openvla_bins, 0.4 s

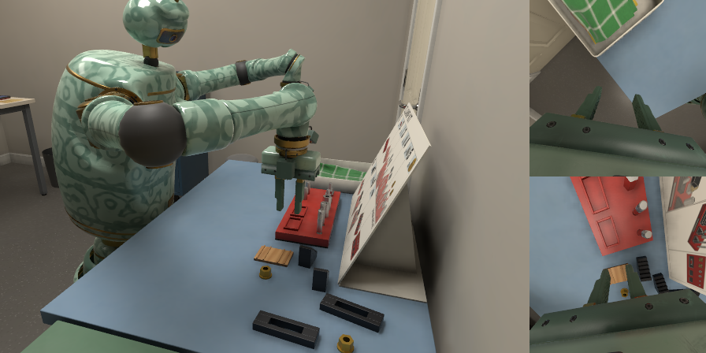R 51 62 771, -1 93 37, 93 14 -33, 28. L 83 -165 1241, -2 94 35, -91 13 -39, 55. Base. Camera 430, 2 -93 -36

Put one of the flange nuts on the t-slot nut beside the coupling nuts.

104 157 87 128 128 128 66 128 128 128 128 128 128 128 128 128 128
